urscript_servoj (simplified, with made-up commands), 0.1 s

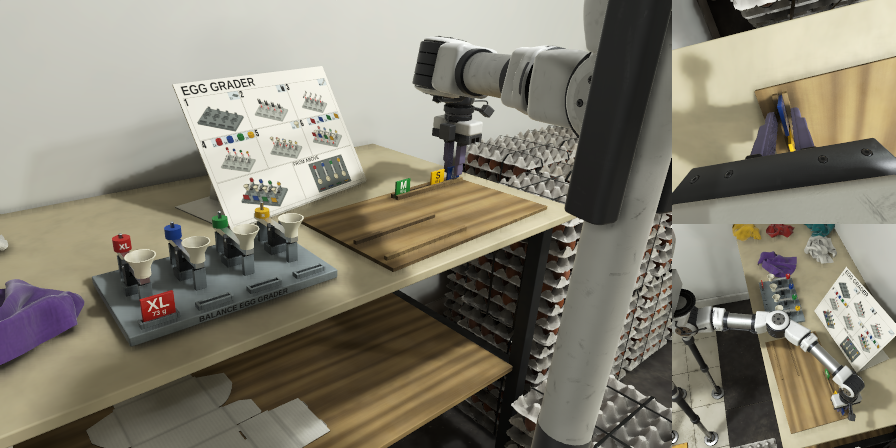R joints -4 89 101 51 84 81 28, 869 -251 42, 0 0 -100, -97 -25 0, 21. Torso joints 650. Base. Camera -153 518 423, 84 -38 -39, -41 -91 1
servoj([-0.0627, 1.5554, 1.7593, 0.8955, 1.4625, 1.4112, 0.4887])
rq_move(207)
set_torso([0.650])
set_base([0.000, 0.000, 0.0000])

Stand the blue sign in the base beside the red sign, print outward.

servoj([-0.0646, 1.5504, 1.7619, 0.8963, 1.4653, 1.4053, 0.4890])
